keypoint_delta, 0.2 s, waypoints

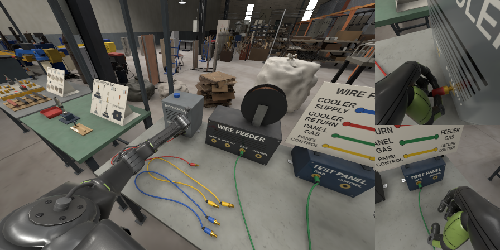R 454 348 110, -28 87 41, 94 16 29, 12, tips 17 27 106, 17 67 108, 6 43 74, -10 40 66, -21 39 60. L -41 554 627, 36 87 34, 88 -20 -42, 3, tips 16 -34 106, 19 -58 109, 6 -45 63, -10 -43 56, -22 -42 51. Base. Camera 598, 0 61 79, 100 0 0

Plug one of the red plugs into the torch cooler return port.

R500500500i500500500m500500500r500500499l500500500 L506499506496501502504499499t503484491i502517489m500500500r500500500l501501501
